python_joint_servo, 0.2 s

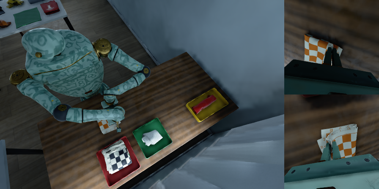R joints 98 -19 -117 54 -107 102 40, 470 73 46, -11 -27 -96, 0 -96 27, 8. L joints 68 41 -83 130 88 -93 115, 357 83 44, 3 -27 -96, -1 96 -27, 5. Torso joints 256. Base. Camera 760 150 1005, -36 21 -91, 50 87 0
right.servo_j([1.719, -0.329, -2.033, 0.941, -1.875, 1.781, 0.696])
right.gripper.move(0.008)
left.servo_j([1.192, 0.721, -1.451, 2.267, 1.541, -1.623, 2.000])
left.gripper.move(0.005)
torso.move(0.256)
base.move(0.000, 0.000, 0.000)

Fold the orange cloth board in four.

right.servo_j([1.685, -0.324, -2.025, 0.940, -1.889, 1.729, 0.728])
right.gripper.move(0.006)
left.servo_j([1.176, 0.714, -1.470, 2.242, 1.514, -1.629, 1.992])
left.gripper.move(0.004)
